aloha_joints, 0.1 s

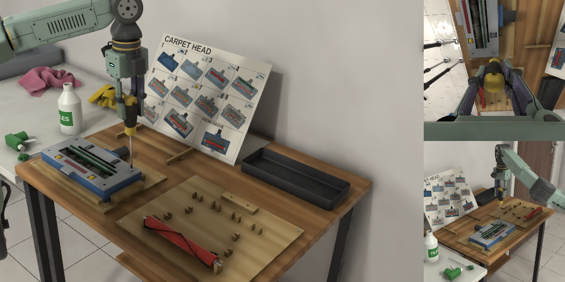R joints -69 117 75 92 61 103 -117, 685 137 214, -1 0 -100, 100 -6 -1, 31. Torso joints 602. Base. Camera 20 -667 706, 68 55 -48, 65 -76 4
[-1.210, 2.049, 1.305, 1.606, 1.065, 1.793, -2.034, 0.26, 0.602, 0.000, 0.000, 0.000]

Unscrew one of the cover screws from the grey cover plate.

[-1.207, 2.042, 1.283, 1.601, 1.078, 1.811, -1.937, 0.18, 0.602, 0.000, 0.000, 0.000]
